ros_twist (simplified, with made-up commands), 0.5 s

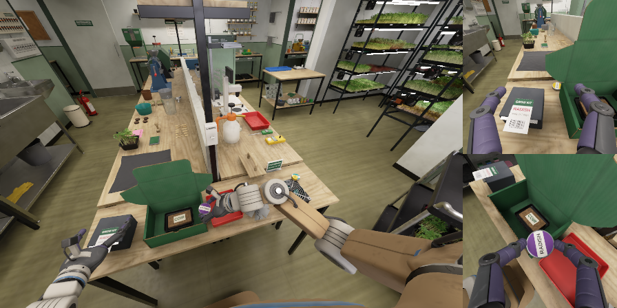R 426 -18 1025, 45 53 -72, 77 -64 0, 42, tips 0 -29 146, 0 30 146. L 429 301 1068, 94 0 -35, 0 -100 0, 117, tips 0 67 146, 0 -66 147. Base. Camera 96 -20 1572, 73 -22 -65, -29 -96 0

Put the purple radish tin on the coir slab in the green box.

right_twist: {linear: {x: -0.001, y: -0.001, z: 0.000}, angular: {x: 0.00, y: 0.00, z: 0.00}}
right_gripper: {position: 0.027}
right_thumb: {thumb_x: 0.000, thumb_y: 0.000, thumb_z: 0.000}
right_index: {index_x: 0.000, index_y: 0.000, index_z: 0.000}
left_twist: {linear: {x: -0.001, y: -0.001, z: 0.001}, angular: {x: 0.00, y: 0.00, z: 0.00}}
left_gripper: {position: 0.117}
left_thumb: {thumb_x: 0.000, thumb_y: 0.000, thumb_z: 0.000}
left_index: {index_x: 0.000, index_y: 0.000, index_z: 0.000}
cmd_vel: {linear: {x: 0.057, y: 0.200}, angular: {z: 0.000}}
